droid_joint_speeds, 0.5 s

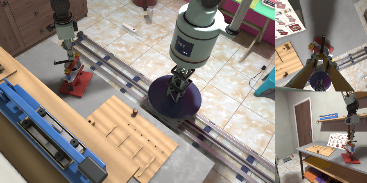R joints 28 45 99 0 36 6, 738 -383 261, 0 0 -100, -56 -83 0, 21. Torso joints 273. Camera 1284 482 1262, -49 -34 -80, -65 76 7

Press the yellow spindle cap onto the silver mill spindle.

[0.00, 0.02, 0.00, 0.00, -0.03, 0.00, 0.94, 0.000]
